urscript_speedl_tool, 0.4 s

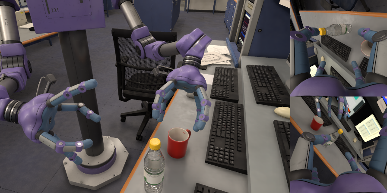R -150 370 411, 96 29 -3, -3 0 -100, 76, tips 0 -47 179, 146 0 157, 0 48 179, -146 0 157. L 105 404 492, -25 72 -65, -56 44 71, 159, tips 0 89 179, 89 0 179, 0 -90 179, -89 0 179. Camera 621, 0 54 84, 100 0 0

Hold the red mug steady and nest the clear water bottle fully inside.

speedl(in_tool([-0.001, 0.000, 0.002, 0.00, 0.00, 0.00]), a=5) # right
rq_move(156) # right
set_thumb([0.000, 0.000, 0.000]) # right
set_index([0.000, 0.000, 0.000]) # right
set_middle([0.000, 0.000, 0.000]) # right
set_ring([0.000, 0.000, 0.000]) # right
speedl(in_tool([-0.139, 0.084, -0.057, 0.27, 0.54, 0.17]), a=5) # left
rq_move(47) # left
set_thumb([0.000, 0.000, 0.000]) # left
set_index([0.000, 0.000, 0.000]) # left
set_middle([0.000, 0.000, 0.000]) # left
set_ring([0.000, 0.000, 0.000]) # left
